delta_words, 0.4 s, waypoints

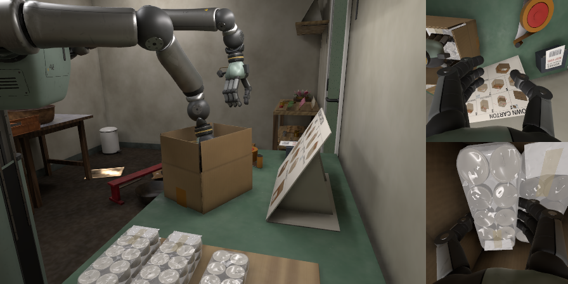R -5 361 875, 20 96 -21, -67 29 69, 73, tips 0 -50 145, 23 41 146, 0 41 146, -23 41 146. L 102 133 1077, 10 99 -9, 71 -1 70, 48, tips 0 34 145, 23 -32 147, 0 -32 147, -23 -32 146. Base. Camera 427, -1 26 97, 100 3 0

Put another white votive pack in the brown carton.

R left 1 away 2 open 1t500499500i500501500m500501500r500501500 L right 0 open 1t500500500i500500500m500500500r500500500
